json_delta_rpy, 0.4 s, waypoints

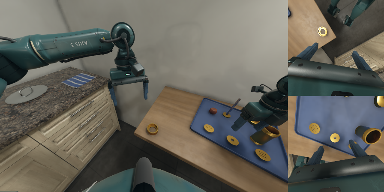R 337 -416 111, 0 0 -100, 0 -100 0, 82. L 402 51 207, -15 -5 -99, -29 96 0, 110. Base. Camera 115 0 453, 78 0 -63, 0 -100 0

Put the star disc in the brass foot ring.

{"right": {"position": {"x": -1.6, "y": -0.1, "z": -66.1}, "rotation": {"roll": -0.1, "pitch": 0.1, "yaw": 0.2}, "grip": 0.65}, "left": {"position": {"x": -12.8, "y": 1.2, "z": -17.9}, "rotation": {"roll": -3.5, "pitch": 11.3, "yaw": 21.7}}, "base": {"forward": -0.1, "left": 0.0, "turn_left": 0.0}}
